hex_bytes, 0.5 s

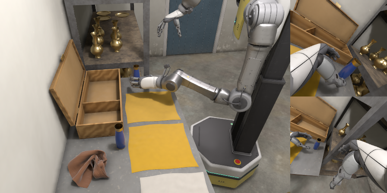R 143 463 1191, 0 100 0, -98 0 22, 104, tips 9 -10 133, 25 112 135, 7 113 135, -11 113 131. L -33 657 1030, -35 35 87, 93 0 38, 79, tips 11 -3 134, 25 -99 135, 6 -99 135, -11 -99 131. Base. Camera 742, 0 61 79, 100 0 0

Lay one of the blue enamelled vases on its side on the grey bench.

8008008008008008000008008008008008008008008008008008008007FC8088537F181380C3C4800800800800800800800800800800800800800800800
